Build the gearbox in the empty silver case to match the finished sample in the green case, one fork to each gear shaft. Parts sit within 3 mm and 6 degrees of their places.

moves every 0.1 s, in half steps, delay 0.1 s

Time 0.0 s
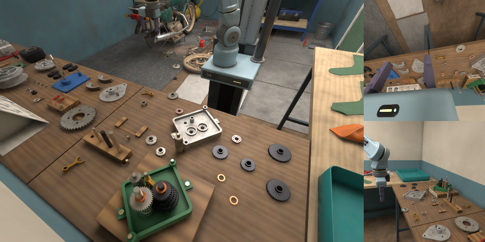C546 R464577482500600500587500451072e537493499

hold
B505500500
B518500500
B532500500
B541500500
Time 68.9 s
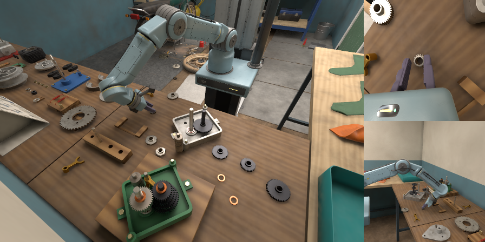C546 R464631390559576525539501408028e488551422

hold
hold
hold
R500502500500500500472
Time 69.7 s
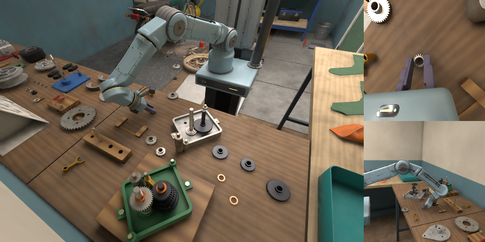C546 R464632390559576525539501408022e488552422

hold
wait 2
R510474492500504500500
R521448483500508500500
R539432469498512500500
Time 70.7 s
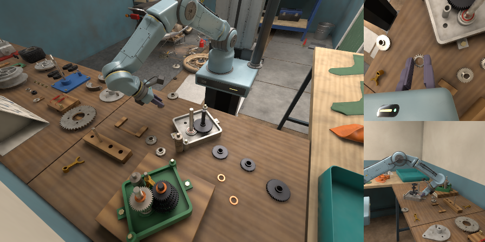C546 R477613379562577516525500403021e497539422

R566434446500520498500
R568434444500522500500
R568436442500522500500
R572446440500522500500
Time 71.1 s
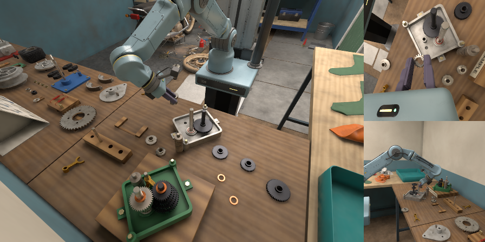C546 R492599367564577506509500400021e508530421

R570462442500522498500
R553496456500516498500
R527524475500510500500
R512524490
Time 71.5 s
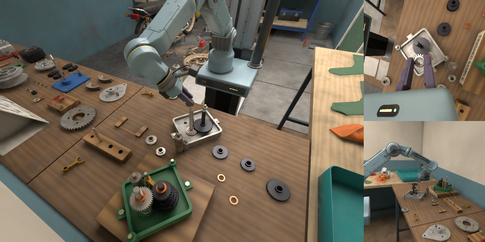C546 R505594356564576497495501400021e517526419

R504508498
hold
hold
R498504500
R498508500
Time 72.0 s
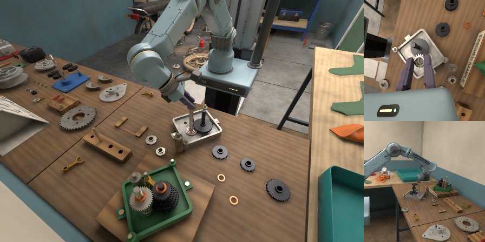C546 R505596355564577496494501400021e518527418

R498510500
R500512500
R500512500
R500510500
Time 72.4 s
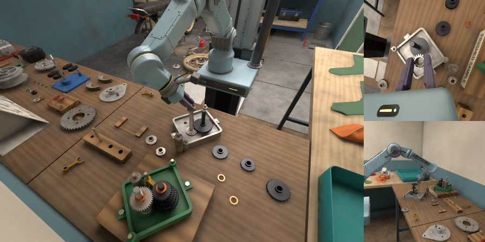C546 R505598355564577497494501400021e518528417

hold
hold
hold
R500530500
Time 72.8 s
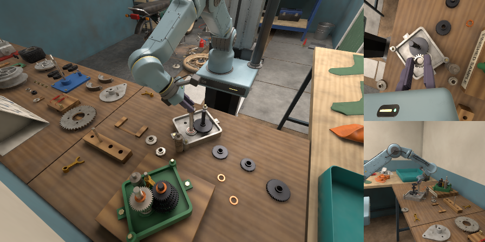C546 R505599355564577497494501400021e518528417

R500560498
R500572498e497532476
R500572500e497534474
R500570500500500500500
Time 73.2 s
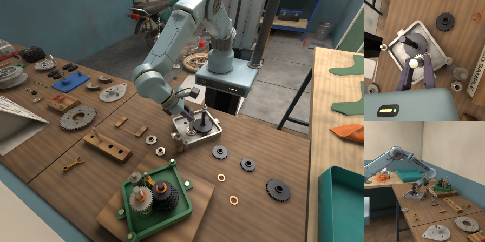C546 R505612355564576497494501400021e517533414

R500566500
R500548500
R500528500
R500514500
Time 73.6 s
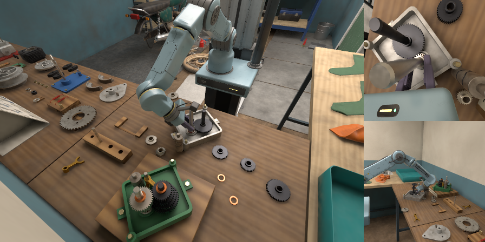C546 R505624355564576497494501400021e515539410

R500504500
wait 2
R500502500500500500510
R500502498500500500506
hold
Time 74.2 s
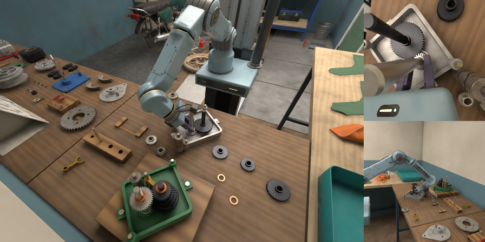C546 R505625355564577497494501400022e515540409

R500500498
hold
hold
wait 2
R500472500
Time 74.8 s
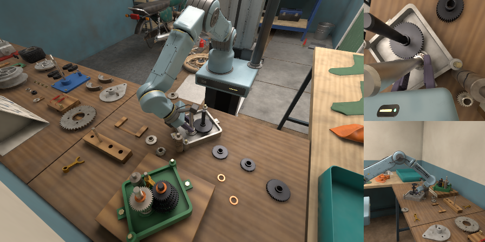C546 R505625355564577497494501400028e515541409

R500442500
R500416502
R500400500
R506396496500502500500
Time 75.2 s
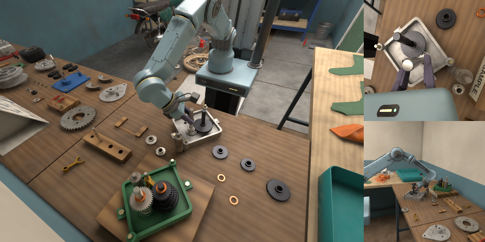C546 R505614355564577497494501400028e516535412

R516406485500504500500
R543452463500514500500
R566502440500522498500
R580530429500526498500
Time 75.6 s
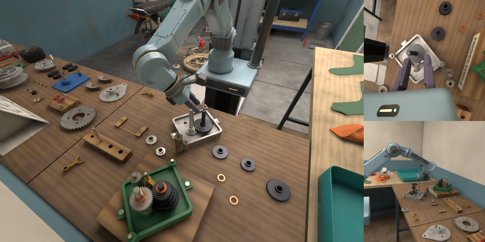C546 R512596349564577492486501401028e521527416

R576540430500526500500
R574542432500526500500
R574544432498528500500
R574544434498528502500e561524468
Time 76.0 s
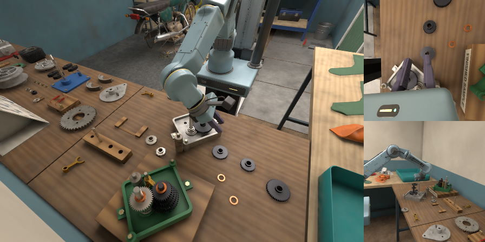C546 R528605333561576480467501405028e532531409

R576546434500526500500
R572546432500526500500
R572546432500528500500
R574544434498526502500
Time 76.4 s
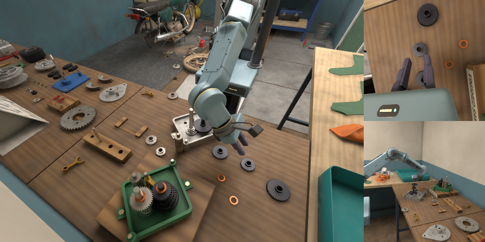C546 R544614318556577468449501414028e544537402

R572544434498526502500
R572544434500526500500
R568542436500526500500
R554536448498522500500
